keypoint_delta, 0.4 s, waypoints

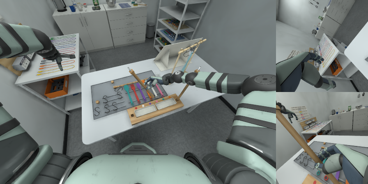R 52 470 364, -72 48 -50, -50 15 86, 11, tips 12 28 104, 20 51 105, 6 51 106, -9 36 47. L -450 345 437, -31 95 2, 46 17 -87, 65, tips 13 0 105, 20 -78 106, 6 -79 106, -8 -34 55. Base. Head 0 55. Camera 696, 0 82 57, 100 0 0

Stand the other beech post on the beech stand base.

R493544428457412515468401497t501517494i499493497m499491497r500500500 L500500500498499504502501496t500500500i500500500m500500500r500500500 B500500500
